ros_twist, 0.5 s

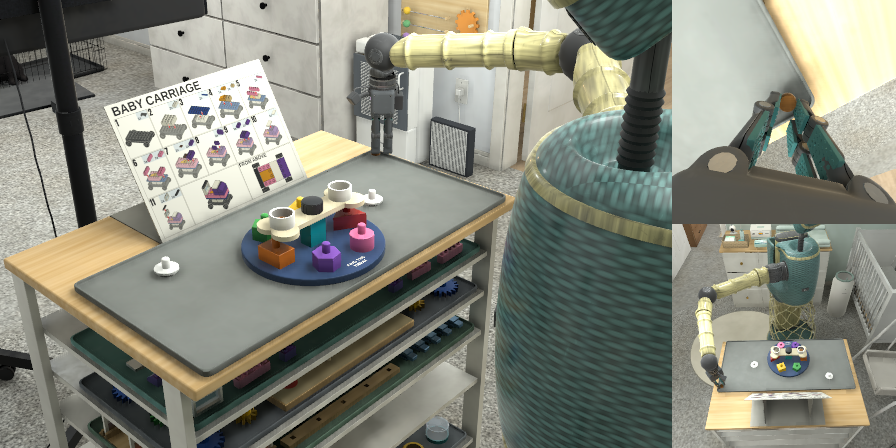R 693 -768 46, 1 0 -100, 37 -93 0, 20. Base. Camera -17 1059 871, 37 -80 -47, -91 -41 -2

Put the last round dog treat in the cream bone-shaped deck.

twist: {linear: {x: -0.011, y: 0.059, z: 0.193}, angular: {x: 0.00, y: 0.00, z: 0.00}}
gripper: {position: 0.018}
cmd_vel: {linear: {x: 0.000, y: 0.000}, angular: {z: 0.000}}
